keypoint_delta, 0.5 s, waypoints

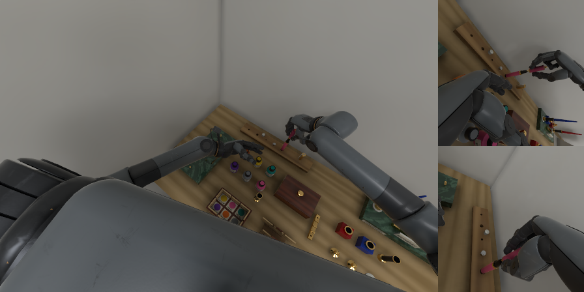R 302 585 390, 3 100 2, -28 -1 96, 8, tips 17 34 124, 25 58 124, 6 57 125, -14 43 56. L 146 586 296, 86 0 -50, -41 -57 -71, 96, tips 17 13 122, 29 -106 123, 6 -107 124, -13 -40 67. Base. Head 20 60. Camera 729, 0 87 50, 100 0 0

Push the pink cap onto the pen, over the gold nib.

R500512501498500505502500491t500508497i500497499m500495498r500500500 L499501499t500500500i500500500m500500500r500500500 B500500500 E499500
